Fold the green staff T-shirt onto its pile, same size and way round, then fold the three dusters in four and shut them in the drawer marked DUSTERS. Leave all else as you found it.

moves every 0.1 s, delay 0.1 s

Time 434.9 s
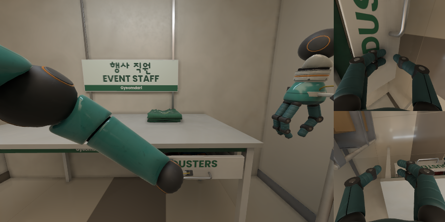C508 R595528331500599510400500499035t500473646i512525647m488525647e629469259 L500587361499559580501580441016t500517646i512484646m488485646e450501293 E500509

hold
hold
L500498506
L500498508i500495501
L500498509
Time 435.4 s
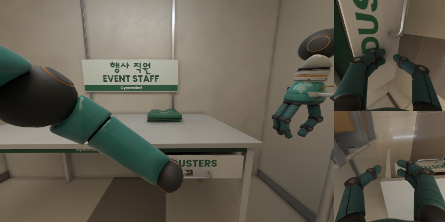C508 R595528331500599510400500499035t500473646i512525647m488525647e629469259 L500587361499559580501580441017t500517646i512484647m488484647e450501293 E500509

L500498509m500491502
L500498509
L500498509
L500498509i500495501
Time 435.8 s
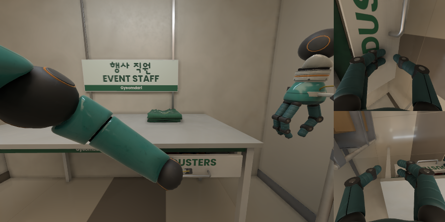C508 R595528331500599510400500499035t500473646i512525647m488525647e629469259 L500587363499559581501581441016t500517646i512484647m488484647e451502293 E500509

L500498508
L500498507
Li500495502
hold
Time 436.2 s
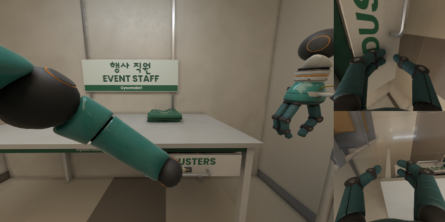C508 R595528331500599510400500499035t500473646i512525647m488525647e629469259 L500587365499559581501581441016t500517646i512484646m488485647e451502292 E500509

hold
L500498505m500490502
L500498507
Li500495501
hold
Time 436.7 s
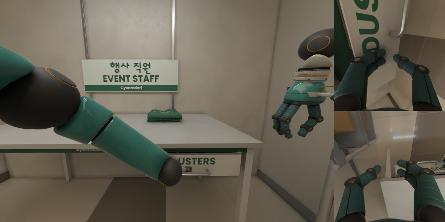C508 R595528331500599510400500499035t500473646i512525647m488525647e629469259 L500587365499559581501581441016t500517646i512484647m488484646e451502292 E500509

hold
L500498505
L500498507
hold
Li500495502
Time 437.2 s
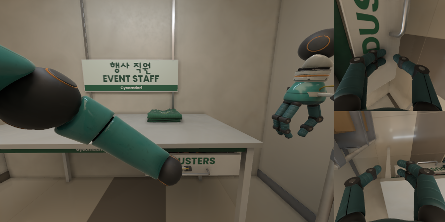C508 R595528331500599510400500499035t500473646i512525647m488525647e629469259 L500587366499559581501581441015t500517646i512485646m488486646e452502292 E500509

Lm500489503
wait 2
L499498507m500489504
L499498508
Li500494503m500488504
hold
Li500493503
Li500492502m500487504
Rt500499500i500501500m500501500 L499499507i500491502m500485504
L499499504i500490502
Rt500498500i500502500m500502500 L499499500t500501500i500489502m500483504
R499500500 L500498494i500490502
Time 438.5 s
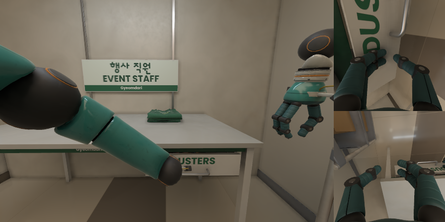C508 R595528331500600510400500499037t500472646i512526647m488526647e629469259 L500587365499559581501581441018t500517646i512482647m488483647e451502293 E500509

R499500499t500498500i500502500m500502500 L500497490499500500500t500503500i500491501m500484502
R499500498i500502500 L500498485i500497500
R499500498t500497500i500503500m500503500 L500499481498500500500t500504500i500502499m500497499
R499500498 L500499479i500504499m500508498
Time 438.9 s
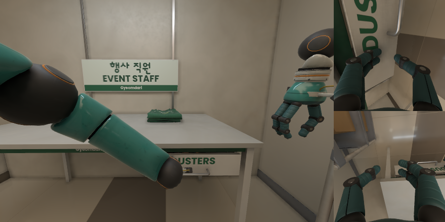C508 R595528330500600510400500499040t500471646i512528647m488528647e629469258 L500586360499560580501580440032t500520646i512475648m488468649e449500293 E500509

R499500498t500497500i500503500m500503500 L500498479498500500500t500504500i500501499m500508498
R499500498t500497500i500503500m500503500 L499498480497500500500t500503500m500506498
R499499498t500497500i500503500m500504500 L498497482497500500500t500504500i500497500m500500499
R498500497t500496500i500504500m500504500 L497496481496500500500t500504500i500496500m500498499
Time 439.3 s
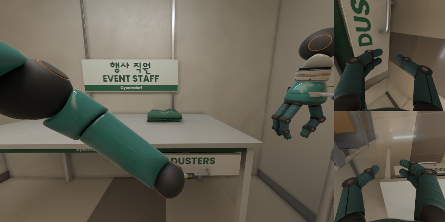C508 R594528330500600510400500499047t500467646i512531647m488531647e630468258 L500585351499563578501578437031t500524646i512477647m488476647e446497294 E500509

R498500497 L494494481496500500500
R498500497t500495500i500505500m500505500 L492493482496500500500t500506500i500495500m500495500
R498500497t500497500 L489493483495500500500t500504500i500497500m500496500
R498500497t500494500i500506500m500506500 L488492484495500500500t500507500i500494500m500493500
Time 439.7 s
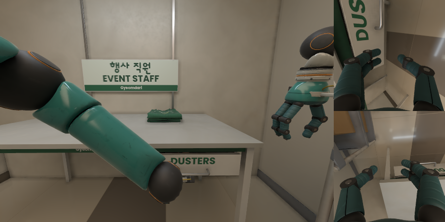C508 R593528328500599510400500499056t500463646i512536647m488536647e630468257 L497583343500567574501574433040t500529646i512472647m488472647e440493296 E500509

R498500496t500497500i500504500m500503500 L486491486496500500500t500503500i500497500m500497500
R498500496t500494500i500506500m500506500 L485491486495500500500t500507500i500493500m500493500
R498500497t500496500i500504500m500504500 L484490487495500501500t500503500i500496500m500497500
R498500497t500494500i500506500m500506500 L484489488496500501500t500507500i500492500m500492500
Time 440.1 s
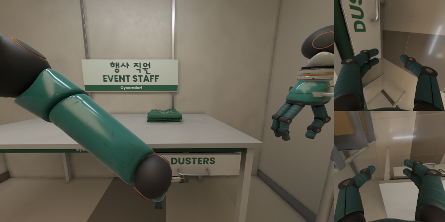C508 R593528327500600510400500499067t500458646i512541647m488541647e630468256 L491579336500573569501569427052t500535646i512467647m488466647e433487297 E500509

R499500497i500504500 L483490489496500500500t500503500i500496500m500496500
R499499497t500494500i500506500m500506500 L483490490495500500500t500508500i500492500m500492500
R498499497t500496500 L483489490495500500500t500503500i500497500m500497500
R498500497t500494500i500506500m500506500 L484489490495499500500t500508500i500492500m500492500
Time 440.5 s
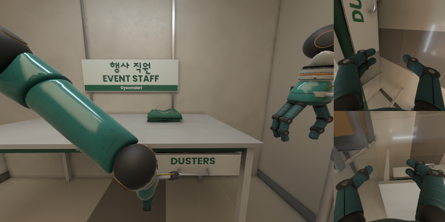C508 R592528325500599510400500499078t500452646i512547647m488547647e631467255 L483574331500577564500564423065t500542646i512460647m488460647e425481297 E500509

R498500497t500496500 L484489490495497500500t500504500i500496500m500496500e486483498
R498500497t500495500i500506500m500506500 L484489491495496499500t500508500i500491500m500491500e487484498
R498500497i500503500m500503500 L483489492494495499500t500504500i500496500m500496500
R497501497t500495500i500506500m500506500 L482489491494494499500t500508500i500492500m500492500
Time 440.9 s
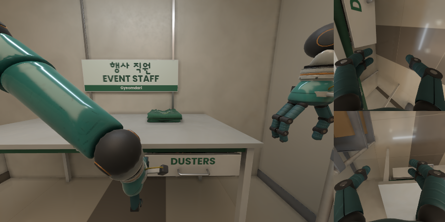C508 R591528324500600510400500499090t500446646i512553647m488553647e631468255 L476570327498581558505558419079t500548646i512453647m488453647e419475295 E500509

R498499498t500497500i500503500m500503500 L482486492494494499500t500504500i500496499m500496500
R498500497t500494499i500506499m500506499 L481487492494494499500t500508500i500492500m500492500
R498500497t500497499i500503499m500503499 L480487493494494499500t500503500i500497500m500497500
R498500497t500494500i500506500m500506500 L479487493494495499500t500508500i500492500m500492500
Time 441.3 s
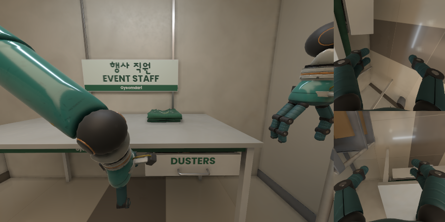C508 R590528323500600510400500499099t500441645i512558647m488558647e631467254 L468564323495586550513550415093t500555646i512446647m488446647e411468293 E500509

R498500497t500498500i500502500m500502500 L479485493495495500500t500502500i500498500m500497500
R498500497t500494500i500506500m500506500 L478485494495494500500t500508499i500492499m500492499
R498500497t500498500i500502500m500502500 L478485494494494499500t500503499i500497499m500497499
R498499498t500494500i500506500m500506500 L479486495494495499500t500508500i500492500m500492500
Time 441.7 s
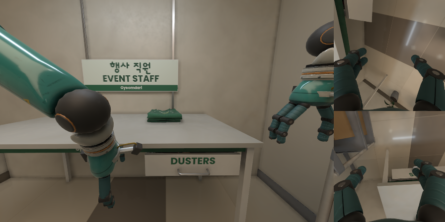C508 R589528321500600510400500499110t500436645i512563647m488563647e631467254 L459558320492590543521543412105t500561646i512440647m488440647e402461288 E500509

R498499498t500498500i500502500m500502500 L480487496495495499500t500502500i500498500m500498500
R498500498t500495500i500505500m500505500 L482488497496496499500t500507500i500493500m500493500e486485488
R499500498t500497500i500502500m500502500 L483489497496496500500t500502500i500498500m500498500
R499500498t500495500i500504500m500505500 L485489498496496500500t500506500i500494500m500494500
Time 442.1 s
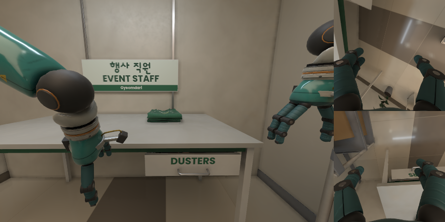C508 R588528321500599510400500499120t500431645i512568647m488568647e632466254 L450552318491593536527537411118t500568645i512433647m488433647e395455282 E500509

R499501498t500498500m500502500 L486491498497497500500t500502500i500498500m500498500
R499500499t500497500i500503500m500503500 L488492499498498500500t500504500i500496500m500496500
R499500499i500502500m500502500 L490493499498498500500
Ri500502500 L492495499498498500500t500503500i500497500m500498500
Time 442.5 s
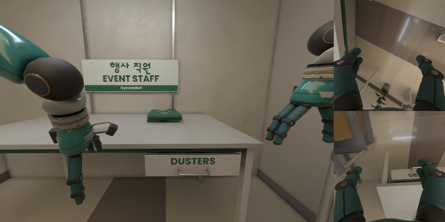C508 R588528320500600510400500499126t500427645i512572646m488572647e632466253 L445549317489595531531533411126t500572645i512429647m488429646e391453278 E500509

L494496500498498500500i500499500m500499500
hold
L499499500
hold
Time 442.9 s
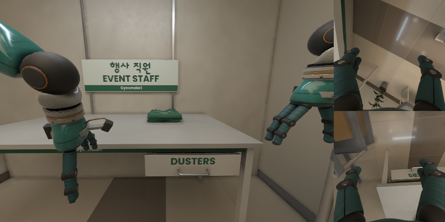C508 R588528320500600510400500499126t500426645i512573646m488573647e632466253 L443548317489595529533531411126t500574645i512427647m488427646e390452277 E500509

hold
hold
hold
hold
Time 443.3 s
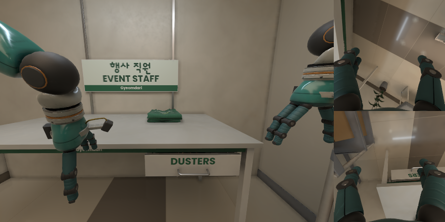C508 R588528320500600510400500499126t500426645i512573646m488573647e632466253 L443548316489595529533531411126t500575645i512427647m488427646e390452277 E500509

hold
hold
hold
hold
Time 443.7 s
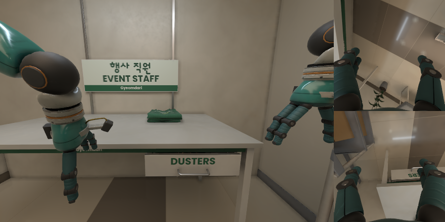C508 R588528320500600510400500499126t500426645i512573646m488573647e632466253 L443548316489595529533531411126t500575645i512427647m488427646e390452277 E500509

done
